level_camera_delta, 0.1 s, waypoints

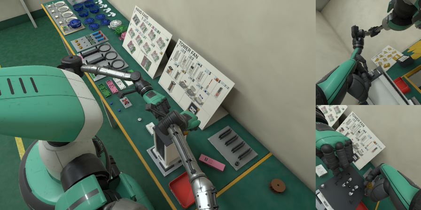R 72 736 447, 0 100 1, 64 -1 77, 8, tips 9 32 123, 22 47 122, 6 64 127, -10 43 56, -22 42 51. L -11 745 494, 40 70 -59, -37 71 60, 0, tips 21 -44 80, 16 -52 126, 6 -43 75, -10 -40 66, -22 -39 60. Base. Camera 985, -3 79 61, 100 4 0

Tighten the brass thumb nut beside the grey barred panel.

R501501500500499500492t514534484i500501500m499471483r500500500l501499501 L502507499500500501500t500500500i500504498m500500501r500500501l500500500 B500499500
